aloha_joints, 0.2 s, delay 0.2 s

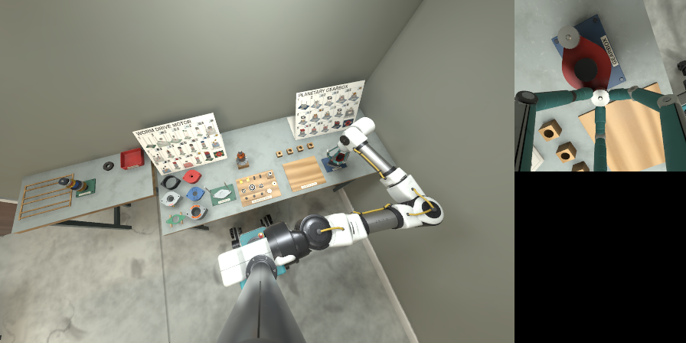R joints 95 104 -92 120 89 -90 -106, 348 -588 99, 0 0 -100, -52 85 0, 20, tips 0 -17 198, 13 11 198, -12 7 198. Torso joints 310. Base. Camera 85 -29 1009, 34 -11 -93, -33 -94 -1
[1.660, 1.816, -1.600, 2.089, 1.557, -1.567, -1.845, 0.11, 0.000, -0.017, 0.198, 0.013, 0.011, 0.198, -0.012, 0.007, 0.198, 0.310, 0.000, 0.000, 0.000]

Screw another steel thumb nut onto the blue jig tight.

[1.652, 1.819, -1.595, 2.088, 1.555, -1.560, -0.841, 0.03, 0.000, -0.005, 0.194, -0.004, -0.003, 0.191, 0.005, -0.003, 0.191, 0.310, 0.000, 0.000, 0.000]
